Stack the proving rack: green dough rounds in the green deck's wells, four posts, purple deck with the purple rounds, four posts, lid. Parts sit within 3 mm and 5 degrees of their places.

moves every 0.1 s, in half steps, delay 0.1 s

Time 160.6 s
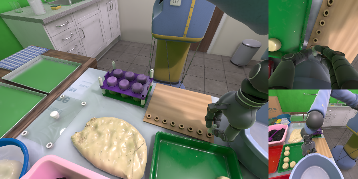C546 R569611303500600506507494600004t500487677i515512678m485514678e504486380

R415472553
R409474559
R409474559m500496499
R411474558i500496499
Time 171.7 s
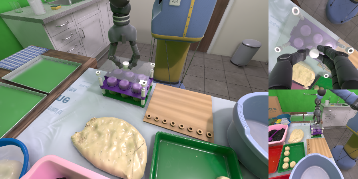C546 R487587369500600500599500515020t500479676i515521678m485521678e416470445

R503516501
R503514501
R504512502500502500500
R501508502
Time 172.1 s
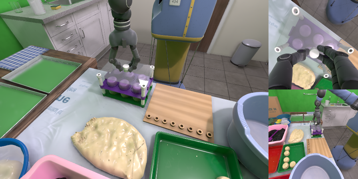C546 R487591369499600501599501515020t500479676i515521678m485521678e416471444

R503506501500500500500
R503504501
R504502502
hold
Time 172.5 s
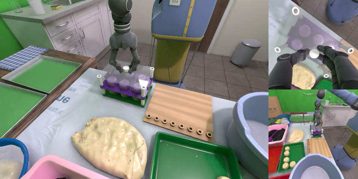C546 R487593369499600501599501515020t500479676i515521678m485521678e416473443

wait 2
Rt500514495i500488496m500489496
Rt500499500i500499500m500499500
Rt500499500i500501500m500501500
Rt500498500i500503500m500503500
Rt500497500i500504500m500504500
Rt500494500i500506500m500506500
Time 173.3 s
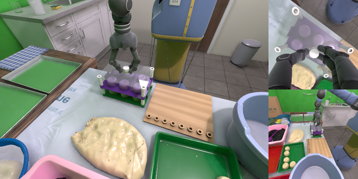C546 R487593369499600501599501515025t500476677i515523678m485523678e416473443

Rm500506500
Rm500503500
R503494501
R503482501
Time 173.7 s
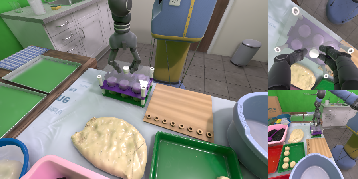C546 R487593369499600501599501515036t500470677i515528678m485529678e416473443

R503466501t500496500i500504500m500504500e502484511
R501442502t500488500i500512500m500512500e503472520
R502424503e506460525
R502412503500500500500e517436532
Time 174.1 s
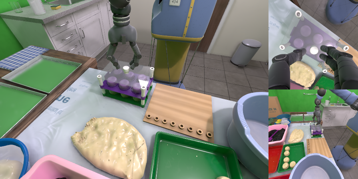C546 R487582369500600500599500515054t500461677i515537679m485537678e417467447

R504418502e522434528
R503434501500500500500e515456524
R503456501e505478516
R501478502
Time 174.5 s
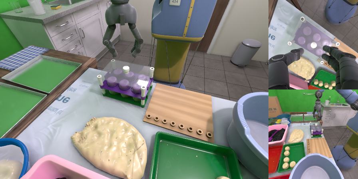C546 R487569369500600500599500515060t500458677i515540678m485540678e420456452

hold
hold
R503496501
R503496501
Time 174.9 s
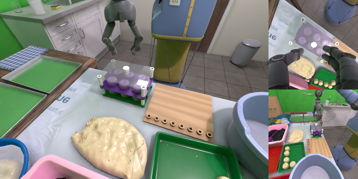C546 R487568369500600500599500515060t500458677i515540678m485540678e421456452

hold
hold
hold
hold
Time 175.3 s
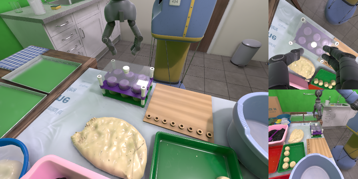C546 R487568369500600500599500515060t500458677i515540678m485540678e421456452

hold
hold
hold
hold
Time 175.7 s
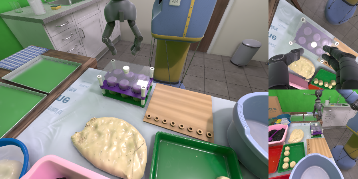C546 R487568369500600500599500515060t500458677i515540678m485540678e421456452

done
